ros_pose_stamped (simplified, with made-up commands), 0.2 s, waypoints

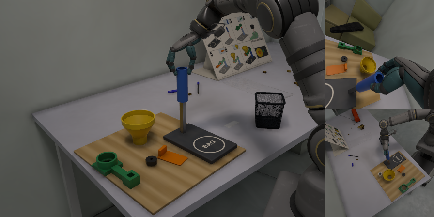R 497 -210 233, 0 2 -100, 87 50 2, 26, tips 13 19 104, 18 57 105, 3 58 105. Base. Camera 84 578 532, 47 -77 -43, -86 -51 -5
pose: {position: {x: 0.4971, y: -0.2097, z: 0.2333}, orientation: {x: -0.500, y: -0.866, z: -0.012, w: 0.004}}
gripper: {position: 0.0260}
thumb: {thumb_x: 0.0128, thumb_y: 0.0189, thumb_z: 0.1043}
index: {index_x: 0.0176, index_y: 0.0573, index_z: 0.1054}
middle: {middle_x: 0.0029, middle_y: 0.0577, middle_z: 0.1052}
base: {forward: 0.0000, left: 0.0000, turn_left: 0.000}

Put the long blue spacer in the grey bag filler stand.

pose: {position: {x: 0.4971, y: -0.2097, z: 0.1782}, orientation: {x: -0.500, y: -0.866, z: -0.011, w: 0.004}}
gripper: {position: 0.0116}
thumb: {thumb_x: 0.0149, thumb_y: 0.0380, thumb_z: 0.0993}
index: {index_x: 0.0169, index_y: 0.0453, index_z: 0.1019}
middle: {middle_x: 0.0033, middle_y: 0.0503, middle_z: 0.1029}
base: {forward: -0.0001, left: 0.0000, turn_left: 0.000}
